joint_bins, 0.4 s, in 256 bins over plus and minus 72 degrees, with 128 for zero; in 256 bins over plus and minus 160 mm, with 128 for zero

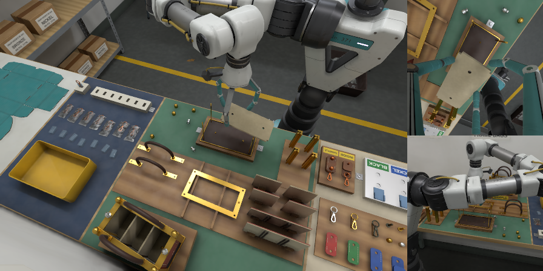R joints 115 71 -89 130 -74 99 53, 351 -235 158, 1 1 -100, -99 -14 -1, 87, tips 0 -54 199, 33 20 199, -47 31 199. Torso joints 252. Base. Camera 773 -84 740, -44 -28 -86, -49 87 -4

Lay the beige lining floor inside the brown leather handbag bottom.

119 130 119 132 114 117 128 105 128 128 128 128 128 128 128 128 128 129 128 128 128
